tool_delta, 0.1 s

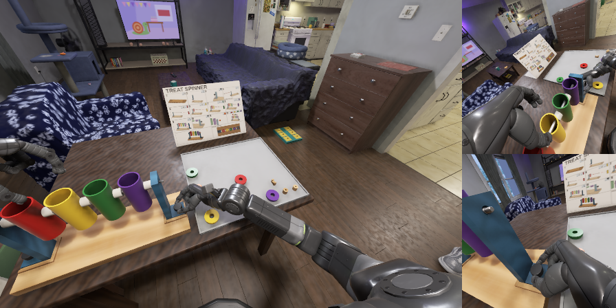R -163 528 308, -75 58 -32, -39 0 92, 10, tips 13 31 123, 15 67 125, 6 45 62, -10 42 56, -22 42 51. L -391 287 219, 24 97 -1, -23 5 -97, 60, tips 15 -9 125, 24 -84 126, 6 -85 126, -10 -40 66, -22 -39 60. Base. Head -21 37. Camera 580, 2 67 75, 100 -4 0

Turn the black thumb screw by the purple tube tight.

R499501501484500511490t508537482i508460479m500499501r500500500l501500500 L500500500500500500501t500500500i500500500m500500500r500500500l500500500 B500500500
